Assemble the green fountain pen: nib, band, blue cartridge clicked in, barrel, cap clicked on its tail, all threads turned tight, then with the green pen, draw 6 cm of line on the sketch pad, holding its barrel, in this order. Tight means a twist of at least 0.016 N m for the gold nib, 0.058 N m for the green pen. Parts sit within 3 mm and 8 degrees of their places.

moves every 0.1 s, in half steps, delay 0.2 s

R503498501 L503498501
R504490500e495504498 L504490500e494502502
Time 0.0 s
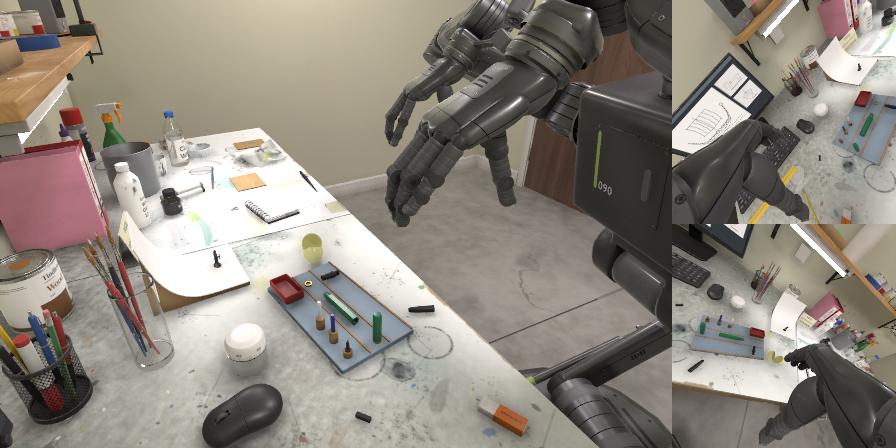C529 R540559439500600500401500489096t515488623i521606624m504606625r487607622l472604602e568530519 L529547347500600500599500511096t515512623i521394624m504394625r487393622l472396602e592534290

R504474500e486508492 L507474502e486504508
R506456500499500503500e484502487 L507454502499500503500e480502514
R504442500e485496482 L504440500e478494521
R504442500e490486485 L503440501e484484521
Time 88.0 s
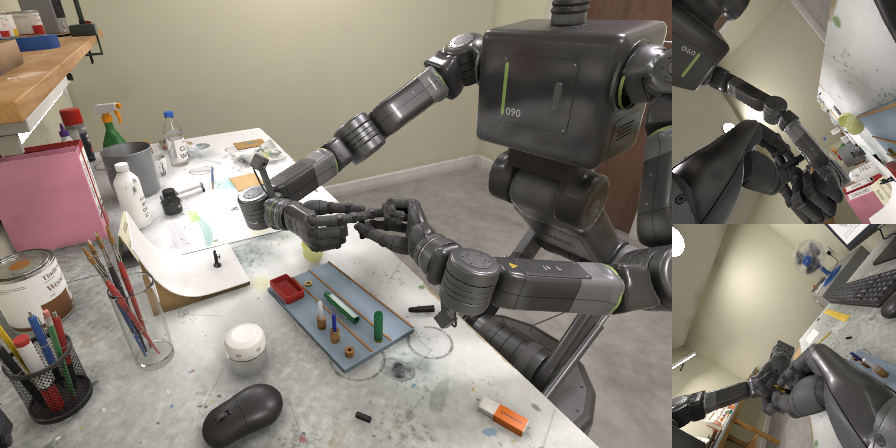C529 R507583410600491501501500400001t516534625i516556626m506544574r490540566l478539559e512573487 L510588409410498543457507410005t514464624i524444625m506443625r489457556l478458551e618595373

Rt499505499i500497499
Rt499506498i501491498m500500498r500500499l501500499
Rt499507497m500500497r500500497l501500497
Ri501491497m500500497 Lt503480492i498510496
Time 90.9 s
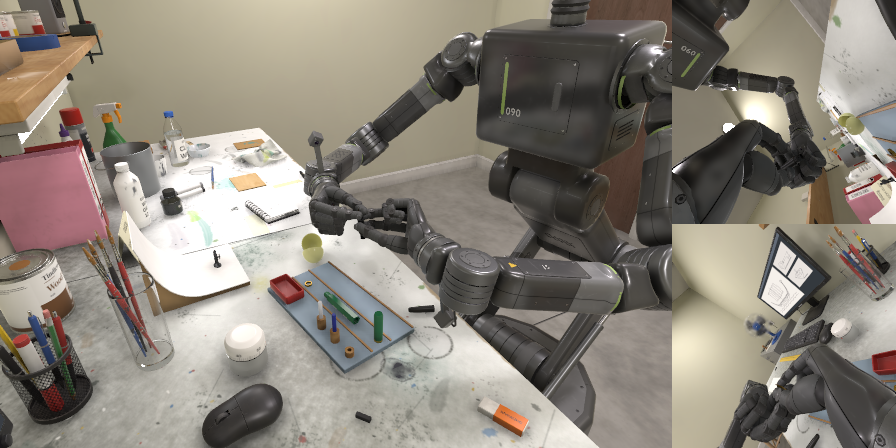C529 R507583411573495432432507427000t516540624i516555626m507545563r490543557l478542551e519591533 L510588410410498543457507410005t515465624i524444625m506443625r489457556l478458551e618595373

R506496504502526499500
R503498503t499507498i502489496r499501499
Rt499508498i502488496
Rt499505498i501491497
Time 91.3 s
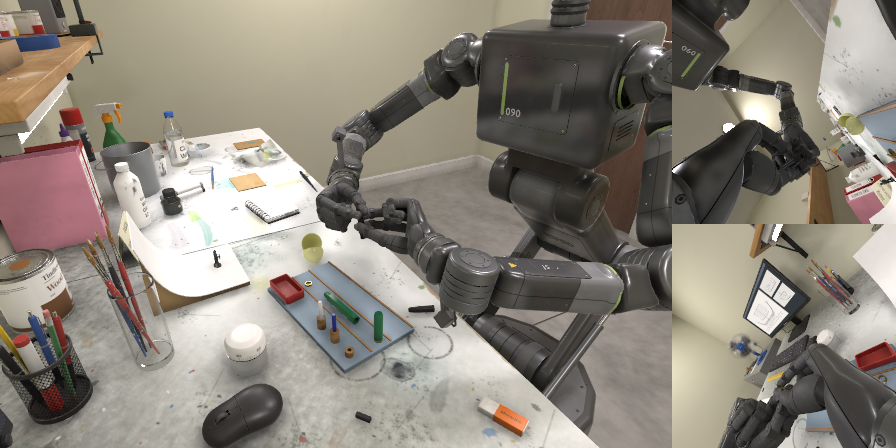C529 R507583411555496416417508445000t516540624i516555626m507545563r490543557l478542551e515584541 L510588410410498543457507410005t515464624i524444625m506443625r489457556l478458551e618595373

Rt500507498i502489496
Ri502488496
Rt499509497i502487495
Rt500504499i501494498
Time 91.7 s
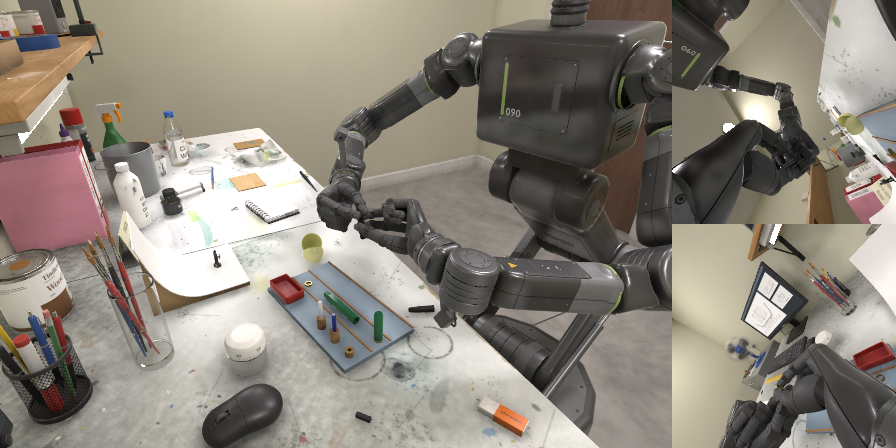C529 R507583411554496416416508446000t516540624i516555626m507545563r489543556l478542551e515583541 L510588410410498543457507410005t515464624i524444625m506443625r489457556l478458551e618595373

Rt500500499i500501500
Rt500499500
Rt500498500i500501500
Rt499497500i499502499
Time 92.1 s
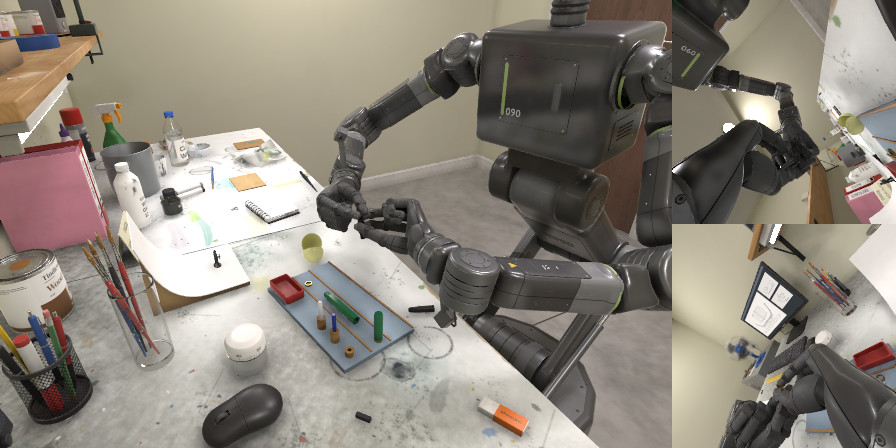C529 R507583411554496416416508446000t517539624i516556626m507545563r489543556l478542551e515583541 L510588410410498543457507410005t515464624i524444625m506443625r489457556l478458551e618595373

Rt499497500i499503500
Rt498490500i499509499m500499504r500498503l501498502
Rt497488500i499507500r500499503l501498503
Rt497488500m500499508r500498506l501498506
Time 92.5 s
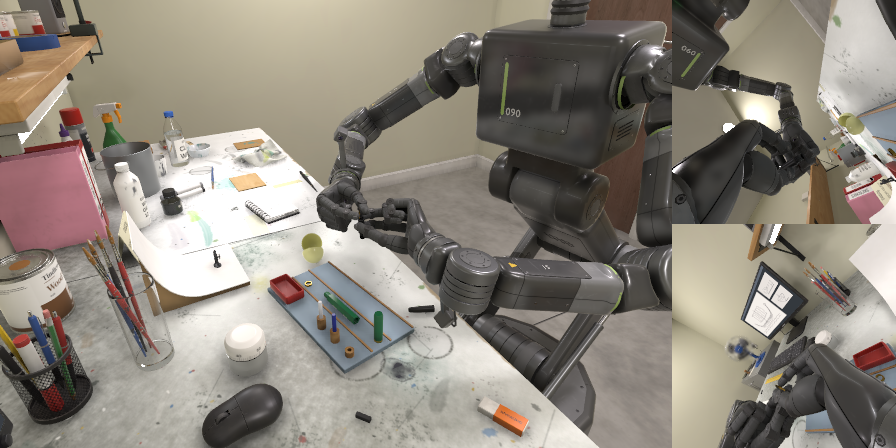C529 R507583411554496416416508446000t517537624i516559626m507545563r489543556l478542551e515583541 L510588409410498543457507410005t514464624i524444625m506443625r489457556l478458551e618595373

Rt497491500i500501500m500500505r500499504 Lt504480493m499511495
Rt497492501m500501504
Rm500500502r500500502l500500502
R499498509t497494501m499500502r500500502l500500502
